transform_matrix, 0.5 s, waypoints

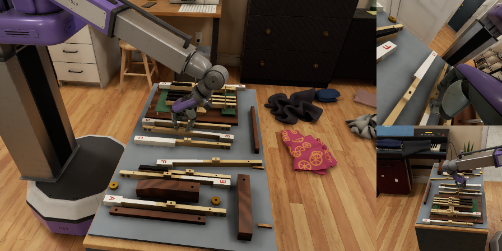R 582 -204 49, 0 0 -100, -100 5 0, 13, tips 15 25 122, 15 70 123, 7 36 86, -9 32 78, -18 32 71. Base. Camera 697 -987 663, -9 79 -61, 99 12 0
matrix: -0.050 -0.999 0.002 0.582 -0.999 0.050 0.002 -0.204 -0.002 -0.002 -1.000 0.049; gripper: 0.013; thumb: 0.015 0.025 0.122; index: 0.015 0.070 0.123; middle: 0.007 0.036 0.086; ring: -0.009 0.032 0.078; little: -0.018 0.032 0.071
base: 0.000 0.000 0.000

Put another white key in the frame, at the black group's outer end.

matrix: -0.050 -0.999 0.003 0.581 -0.999 0.050 0.002 -0.205 -0.002 -0.003 -1.000 0.043; gripper: 0.010; thumb: 0.015 0.028 0.123; index: 0.015 0.067 0.123
